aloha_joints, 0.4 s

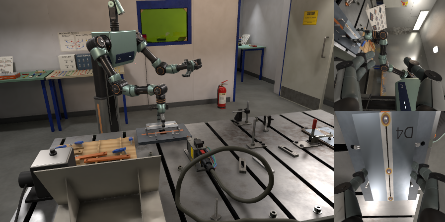R joints 25 -1 73 -2 -98 -129, 551 -229 75, 0 -1 -100, -63 78 0, 94, tips 0 -57 146, 12 54 147, -12 54 147. L joints 30 19 74 107 -99 100, 547 145 369, -6 -100 -4, -7 -3 100, 64, tips 0 41 146, 12 -40 147, -12 -40 147. Torso joints 848. Base. Camera 1293 -1522 707, -45 83 -34, 88 46 -4
[0.519, 0.327, 1.296, 1.863, -1.729, 1.753, 0.51, 0.000, 0.041, 0.146, 0.012, -0.040, 0.147, -0.012, -0.040, 0.147, 0.430, -0.022, 1.276, -0.029, -1.707, -2.246, 0.75, 0.000, -0.057, 0.146, 0.012, 0.054, 0.147, -0.012, 0.054, 0.147, 0.848, 0.000, 0.000, 0.000]

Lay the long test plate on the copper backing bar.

[0.519, 0.328, 1.296, 1.865, -1.729, 1.752, 0.51, 0.000, 0.041, 0.145, 0.012, -0.040, 0.147, -0.012, -0.040, 0.147, 0.434, -0.029, 1.238, -0.036, -1.665, -2.240, 0.63, 0.000, -0.032, 0.145, 0.012, 0.035, 0.147, -0.012, 0.033, 0.147, 0.848, 0.000, 0.000, 0.000]
